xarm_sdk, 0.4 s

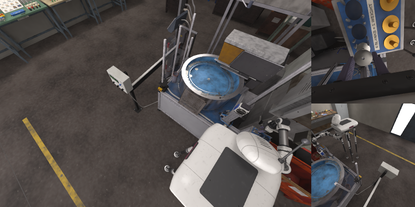R 716 -233 101, -1 -1 -100, -100 -4 1, 45. Base. Camera -214 325 1235, 34 33 -88, 68 -73 -1
arm.set_servo_cartesian([716.4, -233.0, 101.1, 179.6, -0.4, -87.5])
arm.set_gripper_position(344)
base.move(0.0, 0.0, 0.0)

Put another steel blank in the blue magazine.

arm.set_servo_cartesian([715.7, -233.6, 88.8, 179.6, -0.4, -87.6])
arm.set_gripper_position(267)
base.move(-0.2, 0.1, 0.0)
